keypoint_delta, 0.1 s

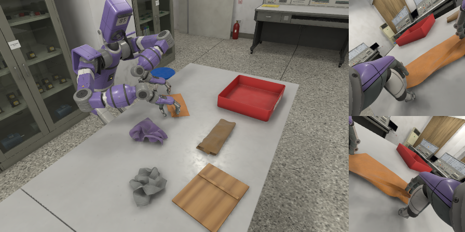R -48 718 1032, 21 98 5, 95 -21 23, 52, tips 15 13 124, 21 81 125, 4 81 126, -12 81 122. L -98 718 1242, 20 98 4, -95 20 -22, 52, tips 15 -13 124, 21 -81 125, 4 -80 125, -13 -81 122. Base. Camera 1543, -2 59 81, 100 4 0

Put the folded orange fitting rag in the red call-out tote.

R494497499500500499500500500t500500500i499501499m500501499r500500500 L494497499496501499504499500t500500500i500500500m500500500r500500500
